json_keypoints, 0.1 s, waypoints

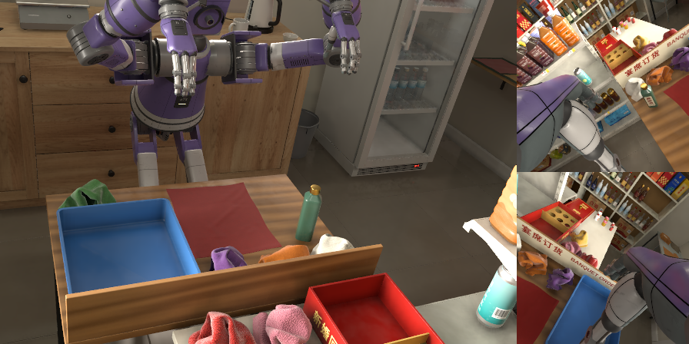R 566 -176 434, 0 0 -100, 100 0 0, 96, tips 15 -12 123, 21 106 124, 4 106 125, -13 107 122. L 447 312 435, 0 0 -100, -100 0 0, 96, tips 15 12 123, 21 -106 124, 4 -106 125, -13 -107 122. Base. Camera 1686 -533 927, -75 40 -52, 38 91 16
{"right": {"points": [566.1, -176.5, 554.4, 508.2, -175.8, 434.4, 624.2, -176.1, 434.5], "thumb": [14.9, -12.0, 123.1], "index": [21.1, 105.6, 124.3], "middle": [3.9, 106.2, 125.3], "ring": [-12.6, 106.6, 121.6]}, "left": {"points": [447.2, 312.0, 555.5, 389.1, 311.9, 435.6, 505.1, 312.0, 435.4], "thumb": [15.0, 12.0, 123.1], "index": [21.1, -105.7, 124.2], "middle": [4.0, -106.2, 125.3], "ring": [-12.6, -106.9, 121.5]}, "base": [0.0, 0.0, 0.000]}

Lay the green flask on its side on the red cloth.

{"right": {"points": [567.7, -152.1, 526.5, 516.4, -137.2, 406.1, 624.8, -143.1, 408.1], "thumb": [14.9, -3.8, 124.1], "index": [21.1, 98.4, 125.3], "middle": [3.9, 96.6, 125.3], "ring": [-12.5, 97.4, 121.6]}, "left": {"points": [447.3, 312.2, 556.0, 389.3, 312.2, 436.0, 505.3, 312.2, 436.0]}, "base": [0.1, -0.4, 0.001]}
